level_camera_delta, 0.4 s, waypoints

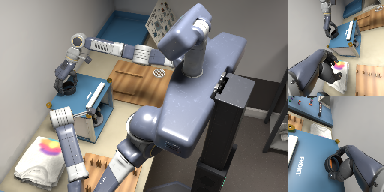R -365 1032 1056, 2 100 0, -73 1 -68, 60, tips 15 11 124, 23 86 125, 6 86 125, -10 43 56, -22 42 51. L -296 971 748, 0 100 0, 38 0 -93, 34, tips 15 -22 124, 21 -71 125, 4 -71 125, -12 -72 121, -27 -73 109. Base. Camera 2055, 0 72 69, 100 0 0

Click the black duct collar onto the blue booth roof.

R501501501500500500485t502533493i498483498m500484496r500500500l500500500 L500500500500500500501t500500500i500500500m501500500l500500500 B500500500
